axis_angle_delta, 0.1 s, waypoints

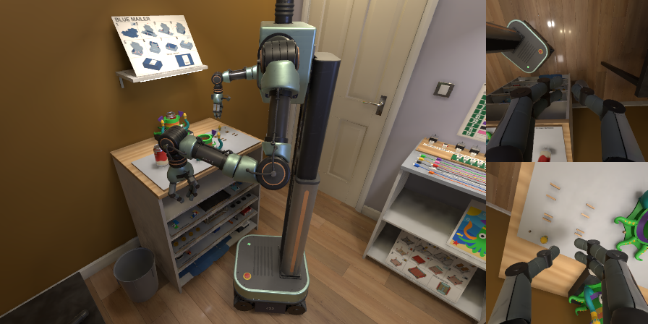R 381 -519 1017, 0 2 -100, 20 98 2, 22, tips 0 -20 146, 12 19 147, -12 19 147. L 371 335 1045, -4 -2 -100, 74 67 -4, 13, tips 0 16 145, 12 -15 147, -12 -15 147. Base. Camera 126 990 1625, 5 -84 -54, -100 -7 1

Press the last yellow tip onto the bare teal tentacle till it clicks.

right position: 0.4 -2.9 -0.1; rotation: -0.21 0.08 -0.98 2.1; gripper: 2.2; thumb: 0.0 0.0 0.0; index: 0.0 0.0 0.0; middle: 0.0 0.0 0.0
left position: 0.0 0.1 0.0; rotation: -0.58 -0.82 -0.02 0.6; gripper: 1.2; thumb: 0.0 0.0 0.0; index: 0.0 0.1 0.0; middle: 0.0 0.1 0.0
base: 0.0 0.0 0.0
